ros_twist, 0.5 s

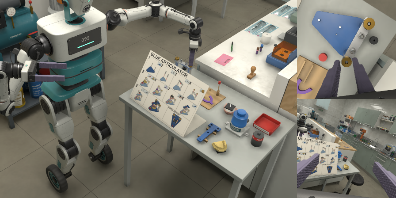R 341 -254 1248, 59 80 -7, 79 -57 23, 128. L 384 581 966, 0 1 -100, -66 75 0, 29. Base. Camera 1530 -913 2218, -54 54 -64, 68 73 5

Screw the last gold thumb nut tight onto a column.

right_twist: {linear: {x: 0.000, y: 0.000, z: 0.000}, angular: {x: 0.00, y: 0.00, z: 0.00}}
right_gripper: {position: 0.128}
left_twist: {linear: {x: 0.000, y: 0.001, z: 0.000}, angular: {x: -0.01, y: -0.01, z: 1.95}}
left_gripper: {position: 0.029}
cmd_vel: {linear: {x: 0.000, y: 0.000}, angular: {z: 0.000}}
